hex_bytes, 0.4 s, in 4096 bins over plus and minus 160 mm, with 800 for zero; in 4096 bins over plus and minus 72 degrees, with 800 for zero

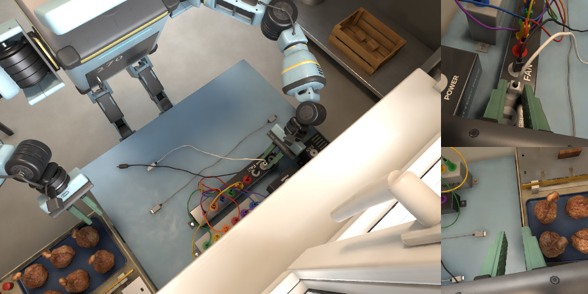R -306 794 140, 41 82 -40, -70 0 -72, 22. L 174 926 337, -54 70 -46, -65 0 76, 22. Base. Camera 991, 2 92 39, 100 -3 0

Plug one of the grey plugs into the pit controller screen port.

800800800800800800CD5807803720800800800CD5800800800
